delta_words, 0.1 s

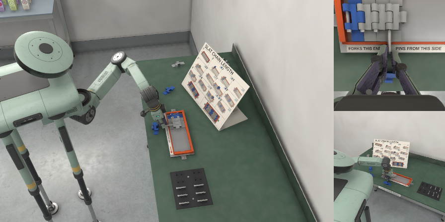R -28 1439 1251, 27 96 4, 14 0 -99, 8. Base. Camera 2349, 0 73 68, 100 1 0

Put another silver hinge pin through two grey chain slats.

R right 5 away 1 close 8 B500500500
